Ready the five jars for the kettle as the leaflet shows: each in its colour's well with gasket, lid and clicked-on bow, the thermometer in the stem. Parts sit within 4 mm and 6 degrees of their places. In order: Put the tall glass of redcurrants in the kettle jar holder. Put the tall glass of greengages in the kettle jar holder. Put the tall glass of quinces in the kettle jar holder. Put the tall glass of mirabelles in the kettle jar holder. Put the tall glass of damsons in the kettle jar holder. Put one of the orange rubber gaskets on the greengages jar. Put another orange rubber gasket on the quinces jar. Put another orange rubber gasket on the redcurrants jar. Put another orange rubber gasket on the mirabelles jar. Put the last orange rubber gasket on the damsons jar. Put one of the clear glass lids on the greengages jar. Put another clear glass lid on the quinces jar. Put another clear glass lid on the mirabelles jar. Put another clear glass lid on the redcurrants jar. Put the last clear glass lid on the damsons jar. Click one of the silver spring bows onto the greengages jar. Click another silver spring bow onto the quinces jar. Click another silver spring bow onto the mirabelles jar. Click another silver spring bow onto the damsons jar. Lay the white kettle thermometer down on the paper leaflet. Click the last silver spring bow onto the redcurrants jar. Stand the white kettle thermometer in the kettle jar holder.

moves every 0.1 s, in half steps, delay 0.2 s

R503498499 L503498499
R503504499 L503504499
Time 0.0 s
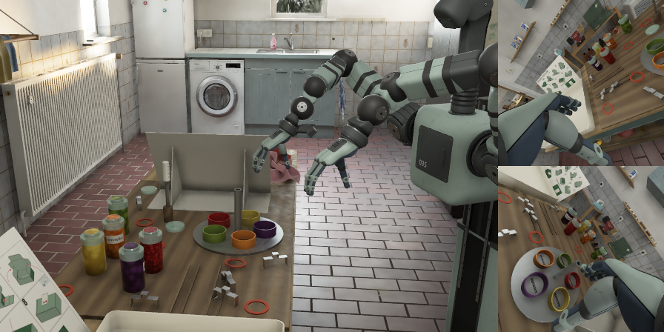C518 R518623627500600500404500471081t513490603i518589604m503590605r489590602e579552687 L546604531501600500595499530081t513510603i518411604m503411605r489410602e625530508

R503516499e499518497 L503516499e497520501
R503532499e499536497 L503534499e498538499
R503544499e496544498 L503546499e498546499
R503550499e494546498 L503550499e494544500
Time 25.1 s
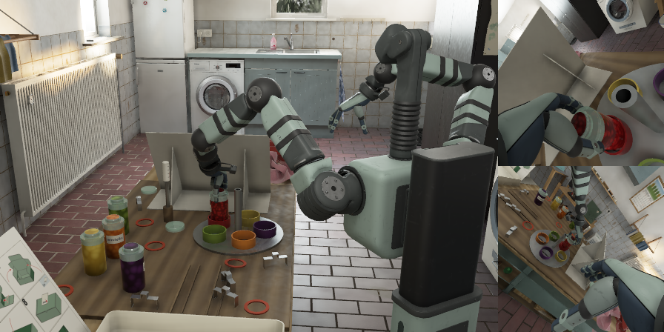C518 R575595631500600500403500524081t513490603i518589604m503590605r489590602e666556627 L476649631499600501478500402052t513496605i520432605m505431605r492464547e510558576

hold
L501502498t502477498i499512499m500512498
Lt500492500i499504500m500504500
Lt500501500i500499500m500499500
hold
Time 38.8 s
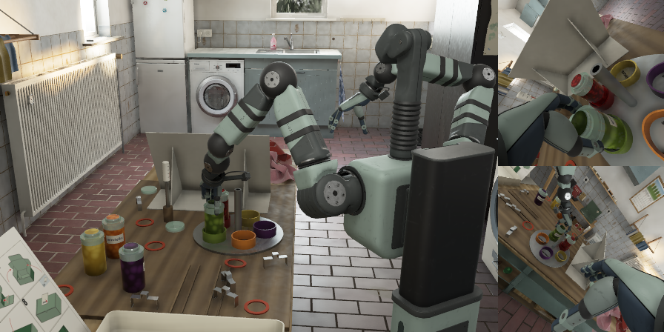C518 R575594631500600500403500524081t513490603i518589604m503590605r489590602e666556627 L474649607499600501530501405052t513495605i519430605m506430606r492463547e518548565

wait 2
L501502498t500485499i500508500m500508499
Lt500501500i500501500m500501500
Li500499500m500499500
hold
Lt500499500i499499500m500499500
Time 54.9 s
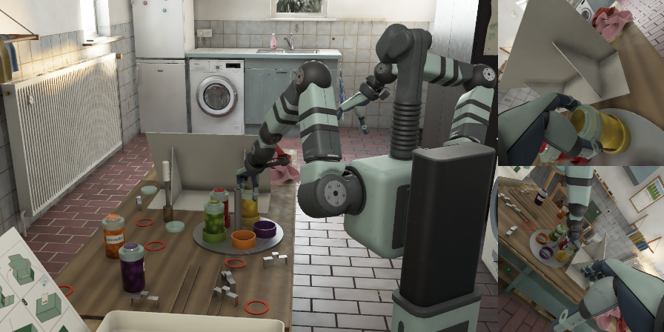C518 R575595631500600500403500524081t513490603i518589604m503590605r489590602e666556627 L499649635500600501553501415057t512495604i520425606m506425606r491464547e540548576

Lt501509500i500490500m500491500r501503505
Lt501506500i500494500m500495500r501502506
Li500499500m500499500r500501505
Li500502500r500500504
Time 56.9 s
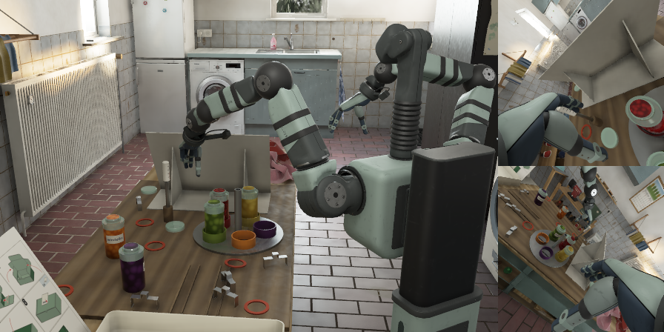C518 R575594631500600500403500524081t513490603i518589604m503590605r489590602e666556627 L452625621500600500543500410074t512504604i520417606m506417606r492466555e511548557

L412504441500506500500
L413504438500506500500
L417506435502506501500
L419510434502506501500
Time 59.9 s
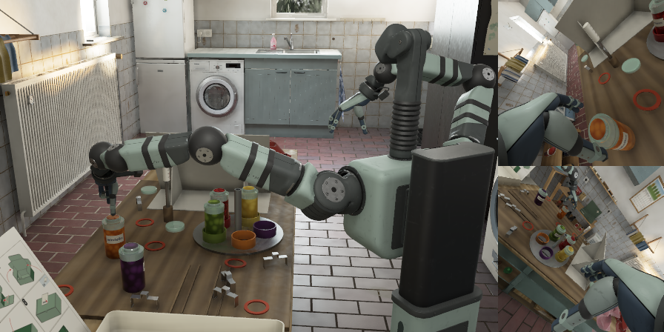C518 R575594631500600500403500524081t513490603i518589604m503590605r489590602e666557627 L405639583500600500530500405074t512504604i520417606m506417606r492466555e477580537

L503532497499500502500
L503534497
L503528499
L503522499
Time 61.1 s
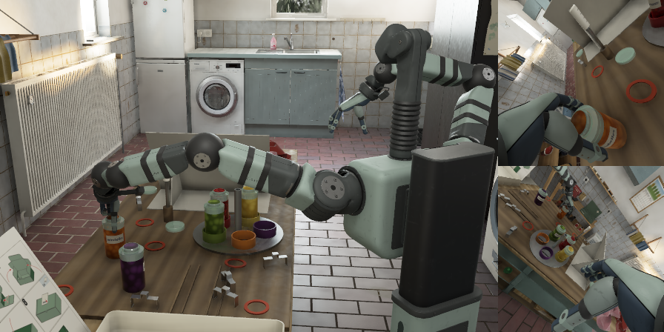C518 R575594631500600500403500524081t513490603i518589604m503590605r489590602e666557627 L405651583500600500530500405074t512504604i520417606m506417606r492466555e475585538

Lt500495500i500504500m500504500
hold
Lt500495500m500504500
Lt500495500i500503500m500504500
Li500503500m500504500
Lt500495500i500503500m500504500
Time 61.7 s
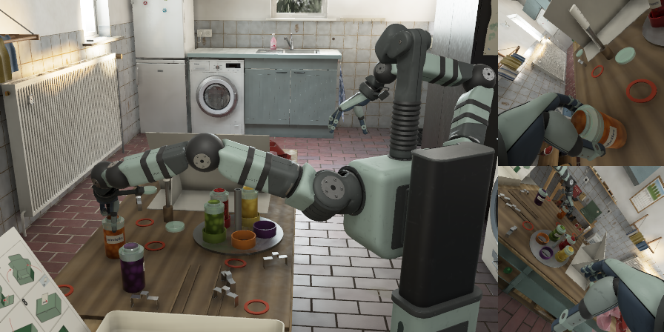C518 R575594631500600500403500524081t513490603i518589604m503590605r489590602e666557627 L405651583500600500530500405063t513497605i520421606m506421606r492466555e475585538

Lt500496500i500503500m500505500
Lt500501500i500503500m500505500
Li500503500m500505500
Li500503500m500500499
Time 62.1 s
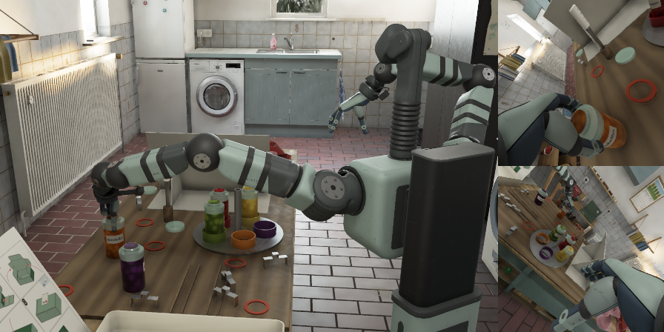C518 R575594631500600500403500524081t513490603i518589604m503590605r489590602e666557627 L405651583500600500530500405057t513495605i520425606m505426606r492466555e475585538

Li500503500
Li500503500
Lt500494500i500501500m500504500
Lt501483499i499507500m500509499r500500498
Lt502472497i499512499m500514498
Lt502471496i499514499m499515497r500500497
Lt502470495i499516498m499516497
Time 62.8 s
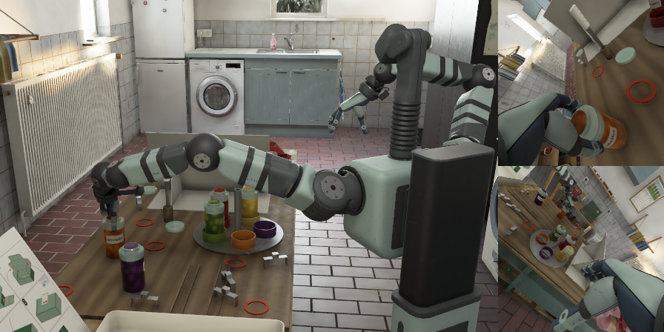C518 R575594631500600500403500524081t513490603i518589604m503590605r489590602e666557627 L405651583500600500530500405053t512494605i520428606m506428605r492466554e475585538

Lr500500498
Lr500500498
Lr500500498
L504494500
L505486498r500500498
L507474494
L523462481500506500500
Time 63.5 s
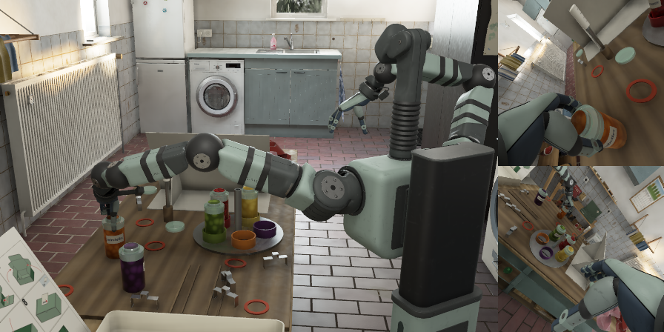C518 R575595631500600500403500524081t513490603i518589604m503590605r489590602e666557627 L405651583500600500530500405052t512494605i520429605m505429605r492466550e476584538

L542454468500514500500r500499499
L561458454499518502500
L578466444500518500500
L590474445500520500500
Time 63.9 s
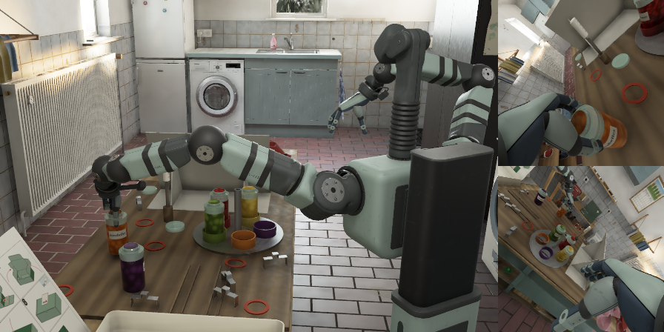C518 R575594631501600500403500524081t513490603i518589604m503590605r489590602e666557627 L411644578500600500524500403052t513494605i520429605m505429605r492466548e480574534

L596480451500522500500r500499499e544442508
L601482462498522499500e541450537
L605484472498522499500e539456551
L606486484499524497500e541460547
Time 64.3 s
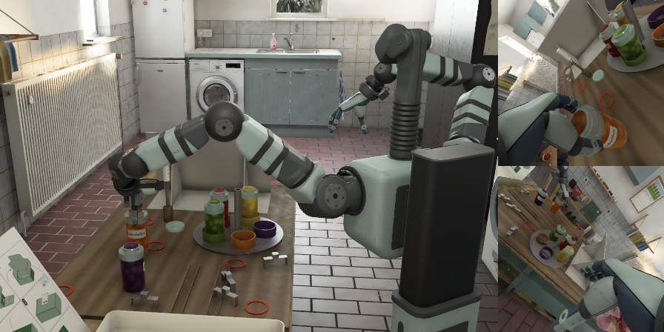C518 R575594630500600500403500524081t513490603i518589604m503590605r489590602e666557627 L430639566499600500509500400052t513494605i520429605m505429605r492465548e491560535

L609486494499524497500
L610488507498526499500
L608490521500526500500
L605492535499524497500
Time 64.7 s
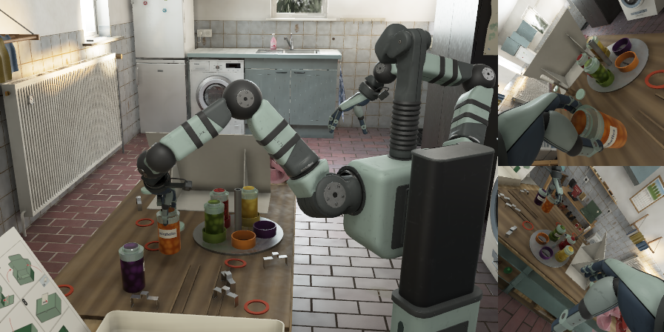C518 R575595631501600500403500524081t513490603i518589604m503590605r489590602e666556627 L453636564499600500492500400052t513494605i520429605m505429605r492464547e502551545

L598492545499524497500
L593494556498522499500
L588496565500522500500
L578496572501520498500
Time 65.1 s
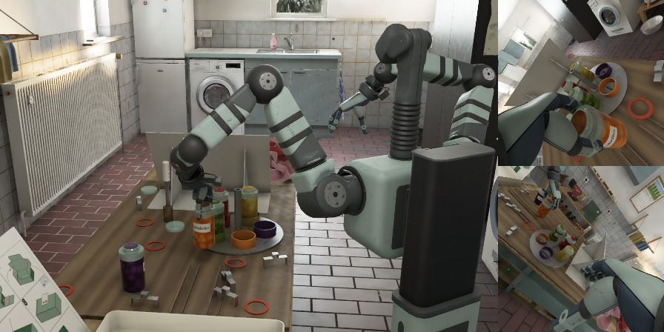C518 R575595631501600500403500524081t513490603i518589604m503590605r489590602e666556627 L475635573499600500474500403052t513494605i520429605m505429605r492464547e514546556

L571498575501518498500
L556500569500516500500t501470494r500499499
L541502556500512500500
L527504539500508500500
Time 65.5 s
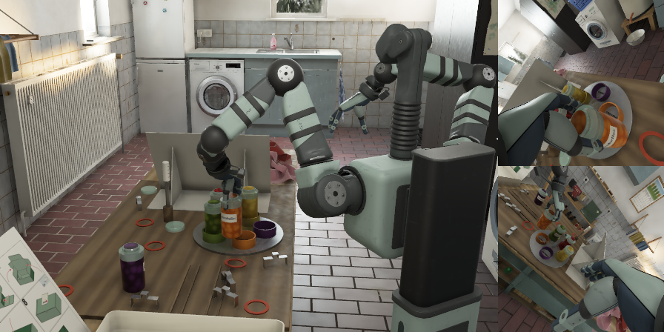C518 R575595631500600500403500524081t513490603i518589604m503590605r489590602e666556627 L491635589500600500460500408052t513494605i520429605m505429605r492464547e525545565

L515504526500506500500
L507504514e496502498
L505502504e494498489
L503498499e495498491
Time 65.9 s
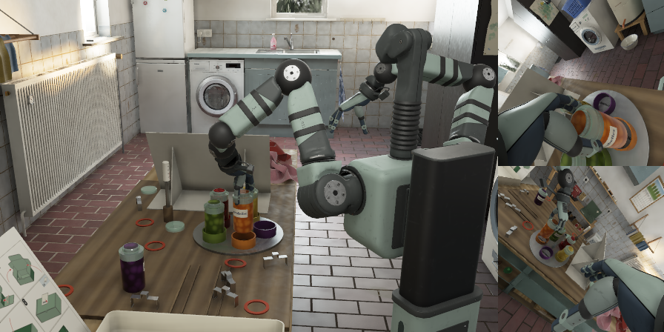C518 R575595631500600500403500524081t513490603i518589604m503590605r489590602e666556627 L496637597499600499455499411052t512493605i520429605m505429605r492463546e527546569

L503496499502500501500
hold
hold
hold
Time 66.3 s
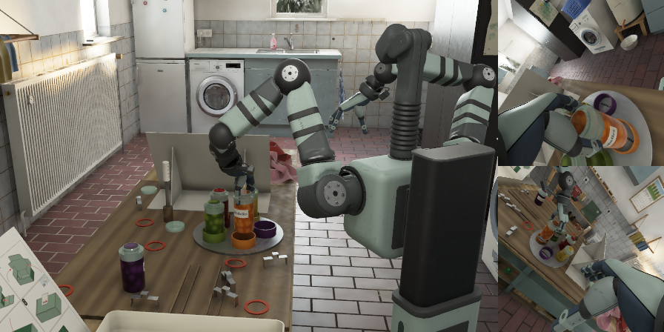C518 R575594631500600500403500524081t513490603i518589604m503590605r489590602e666556627 L496637598499600500455500411052t512493605i520429605m505429605r492463546e527546567

hold
L500498496
hold
hold
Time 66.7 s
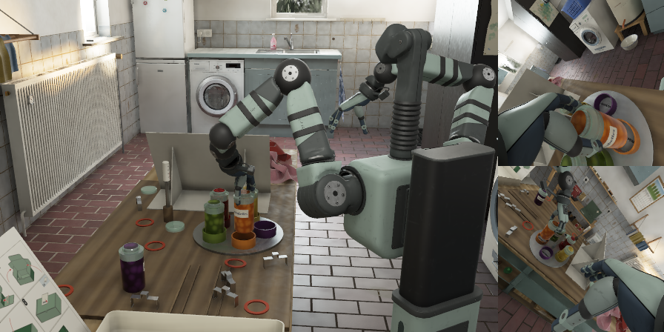C518 R575595631500600500403500524081t513490603i518589604m503590605r489590602e666556627 L496637598499600500455500411052t512493605i520429605m505429605r492463546e527546567

hold
L501496498
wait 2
L502504496
L502514496502500501500
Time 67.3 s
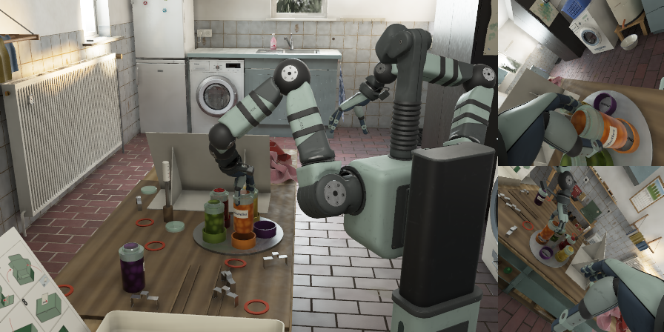C518 R575595631500600500403500524081t513490603i518589604m503590605r489590602e666556627 L496637598499600500455500411052t512493605i520429605m505429605r492463546e526546567

L502524496
L502528496
L502528496
L501524498
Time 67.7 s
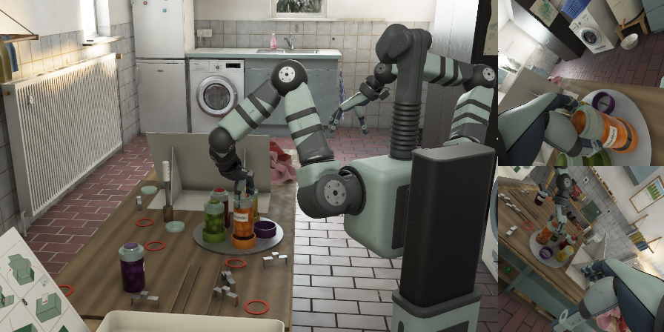C518 R575594631500600500403500524081t513490603i518589604m503590605r489590602e666556627 L496642597499600501455500411052t512493605i520429605m505429605r492463546e523548569

L503518499
L503514499
L503510497
L501504498
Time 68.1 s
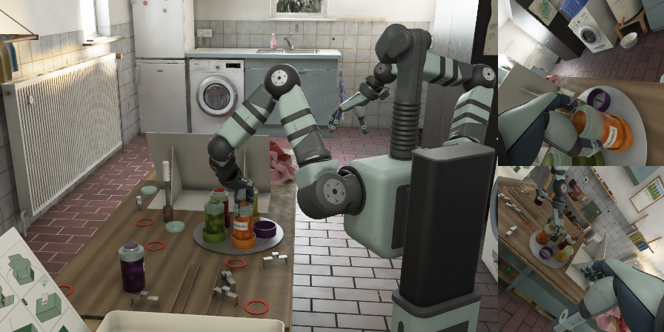C518 R575595631500600500403500524081t513490603i518589604m503590605r489590602e666556627 L496647597499600501455500411052t512493605i520429605m505429605r492463546e520550571

L501500498
hold
hold
hold
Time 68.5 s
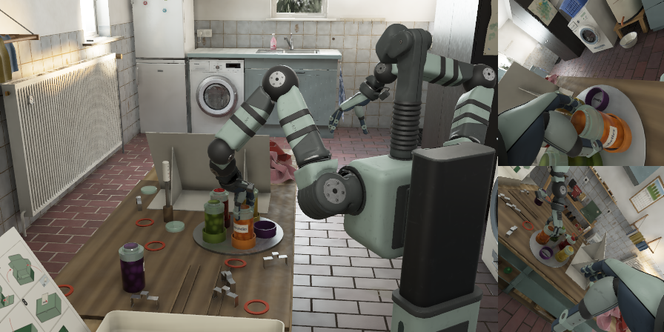C518 R575594631500600500403500524081t513490603i518589604m503590605r489590602e666556627 L496649597499600501455500411052t512493605i520429605m505429605r492463546e520550572

L501502498t500485499i499508500m501508499
Lt500500501i500500501m500501500
Lt500501500i500499500m500499500
hold
Lt500499500i500499500m500499500
Lt500500499i500499500m500499500
L501498498t500504500i500495500m500495500
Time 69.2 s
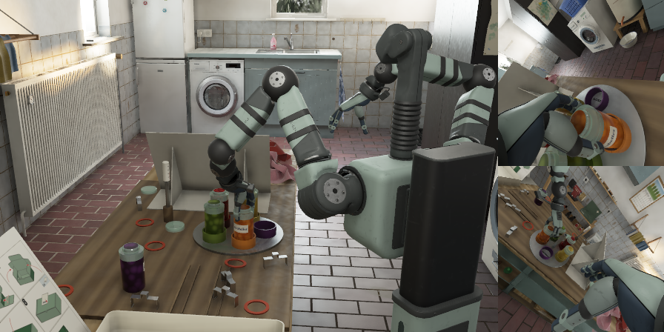C518 R575595631500600500403500524081t513490603i518589604m503590605r489590602e666556627 L496649597499600501455500411057t512496605i520427606m505427605r492463546e520551572

Lt500508500i500492500m500492500r500501504
Lt500509500i500491500m500491500r500503505
Lt500505500r500502506
Li500499500r500501505
Lr500500504
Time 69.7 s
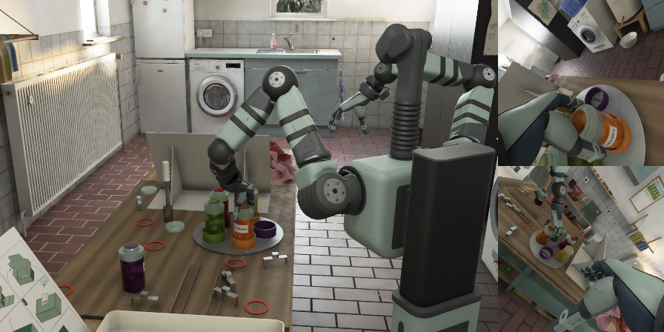C518 R575595631500600500403500524081t513490603i518589604m503590605r489590602e666556627 L496649597499600501455500411073t512504604i520418606m505419605r492466550e520551572

hold
Lt501499500e492494482
Le489488465
L501494498
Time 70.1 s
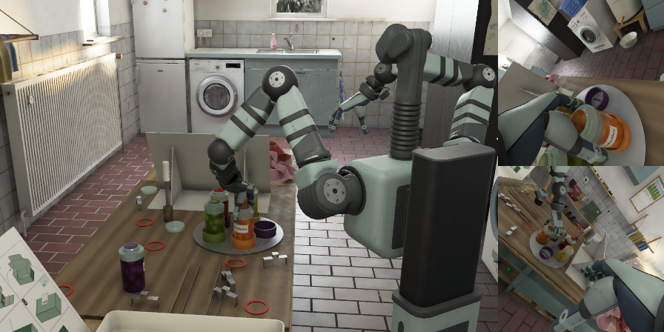C518 R575595631500600500403500524081t513490603i518589604m503590605r489590602e666556627 L496649597499600500455500411075t512505604i520418606m505417605r492466555e519550570

L501482498
L504470500500502500500
L508460501500506500500
L508458501500514500500
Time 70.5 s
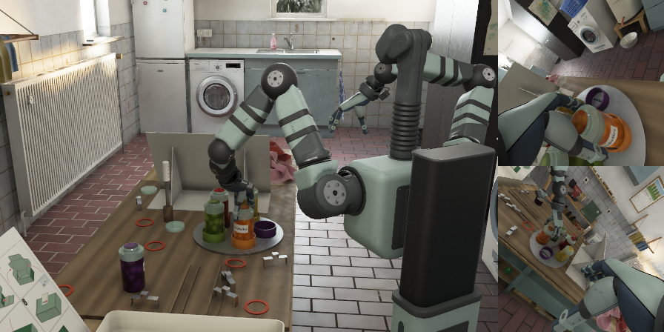C518 R575594631500600500403500524081t513490603i518589604m503590605r489590602e666557627 L496646597499600501455500411074t513504604i520418606m505417605r492466555e521547566

L502468501500526500500
L492480499500532500500
L476486494500536500500
L462488486500536500500
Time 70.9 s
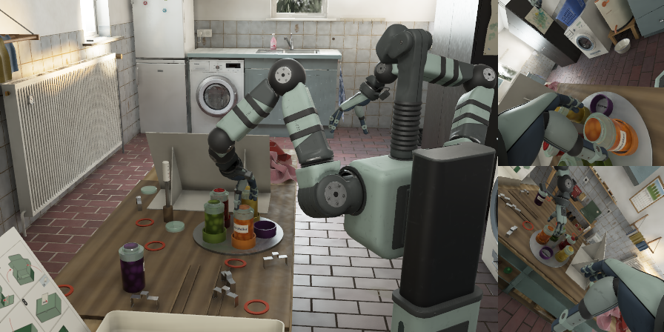C518 R575594631500600500403500524081t513490603i518589604m503590605r489590602e666557627 L497639597499600501442500418074t513504604i520418606m505417605r492466555e521546563

L453490483500536500500
L446490479500536500500
L440492477500536500500
L432494476500536500500e423536457
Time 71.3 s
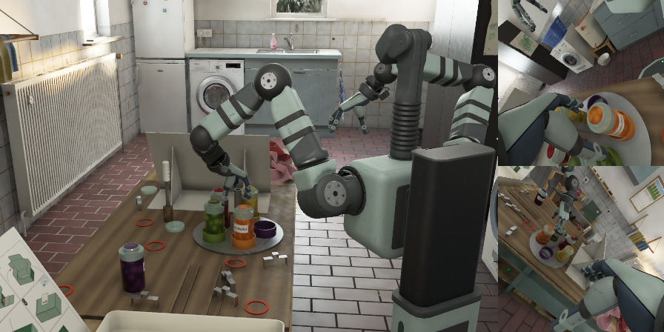C518 R575595631500600500403500524081t513490603i518589604m503590605r489590602e666557627 L488637595500600501422500437074t513504604i520418606m505417605r492466555e510550560

L426496474500536500500e417546446
L417496470500536500500e414564440
L411500465499534502500e413580433
L406500461499528502500e421590435
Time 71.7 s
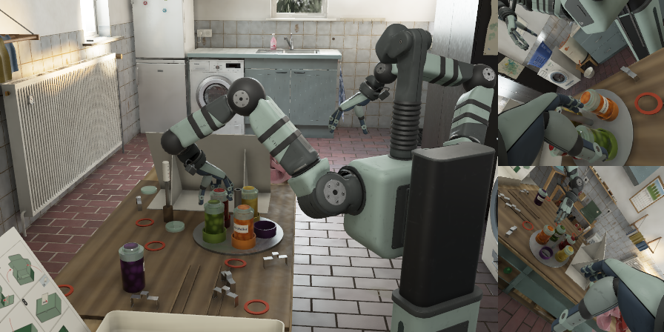C518 R575595631500600500403500524081t513490603i518589604m503590605r489590602e666557627 L472636590501600501408501462074t513504604i520418606m505417605r492466555e492561549

L406500454499518502500e441584449
L414502442499506502500e462564460
L428500429498490499500e481540464
L441498419498476499500
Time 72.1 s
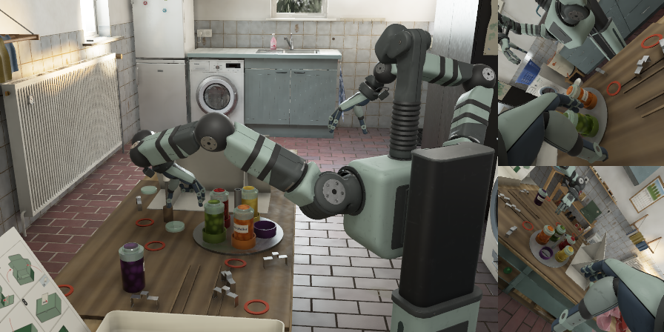C518 R575594631500600500403500524081t513490603i518589604m503590605r489590602e666557627 L451636581501600501402501479074t513504604i520418606m505417605r492466555e478578536

L451494410499470502500
L455494405499470502500
L455494405499474502500e497524460
L458498413497480501500e496526472
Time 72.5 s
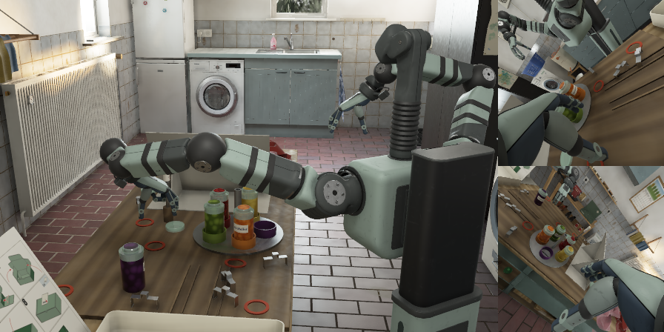C518 R575594631500600500403500524081t513490603i518589604m503590605r489590602e666557627 L437636562501600501408501462074t513504604i520418606m505417605r492466555e477584525

L466500425498486499500e494530484
L477504441498490499500e493528491
L487510460499494502500e494522493
L497512475499496502500
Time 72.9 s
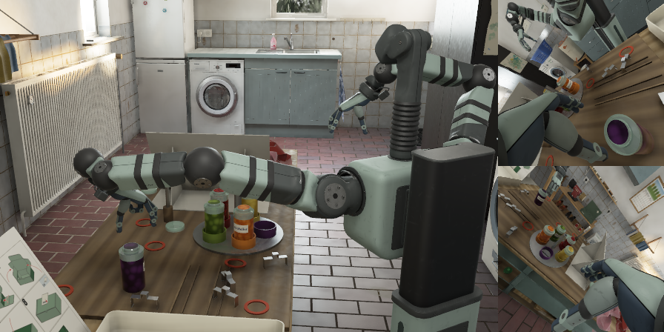C518 R575595631500600500403500524081t513490603i518589604m503590605r489590602e666557627 L428636544501600501414502449074t513504604i520418606m505417605r492466555e476590520

L505508489
L508504497500498500500
hold
hold
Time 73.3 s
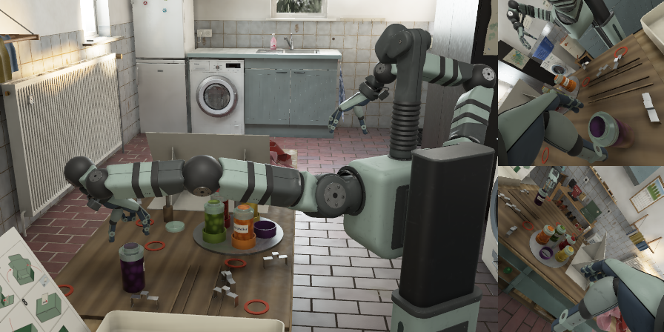C518 R575594631500600500403500524081t513490603i518589604m503590605r489590602e666557627 L427639540501600500415501447074t513504604i520418606m505417605r492466555e476592518

hold
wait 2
L504496500
hold
hold
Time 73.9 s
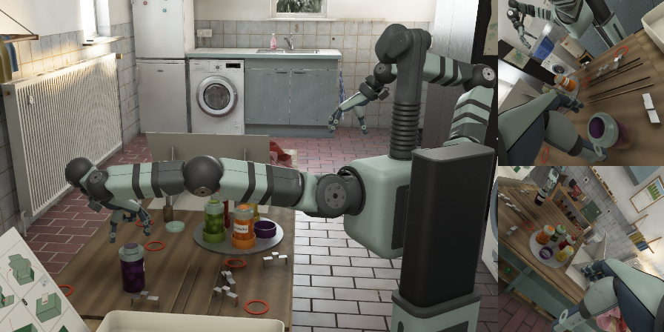C518 R575594631500600500403500524081t513490603i518589604m503590605r489590602e666557627 L427639540501600500416501446074t513504604i520418606m505417605r492466555e476592518

L504498500
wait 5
L503506499499500502500
L505516498
L505526498
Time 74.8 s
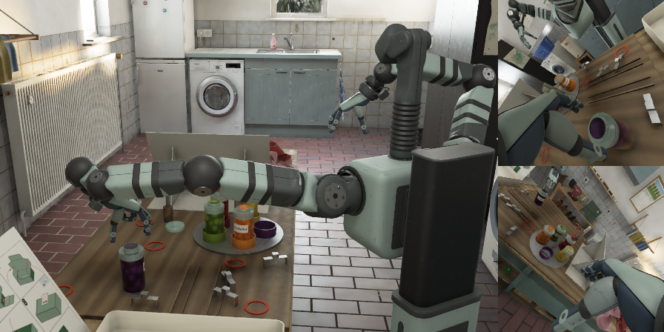C518 R575594631500600500403500524081t513490603i518589604m503590605r489590602e666557627 L427639540501600500416501446074t513504604i520418606m505417605r492466555e476592518

L503532499
L503532499
L503526499
L504520500
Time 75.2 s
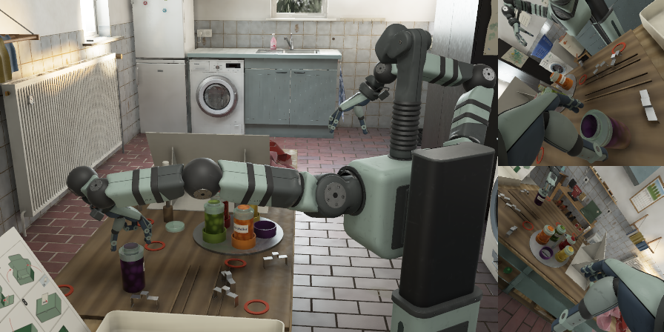C518 R575594631500600500403500524081t513490603i518589604m503590605r489590602e666557627 L428646540501600500416500446074t513504604i520418606m505417605r492466555e475594518

L504516500
L505512498
L503506499
L503502499
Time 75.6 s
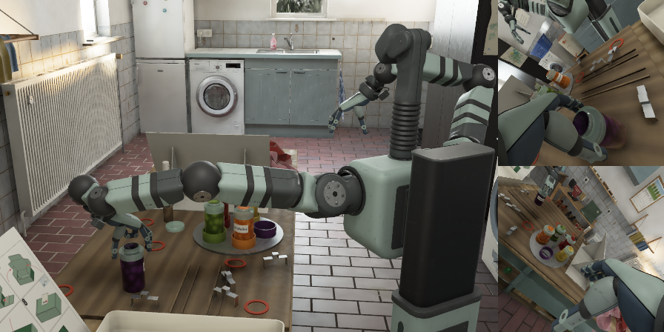C518 R575594631500600500403500524081t513490603i518589604m503590605r489590602e666557627 L428650540500600500416500446074t513504604i520418606m505417605r492466555e475595518

hold
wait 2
Lt500496500i500502499m500504500
Lt500495500i500503499m500505500
Lt500495500i500503500m500505500
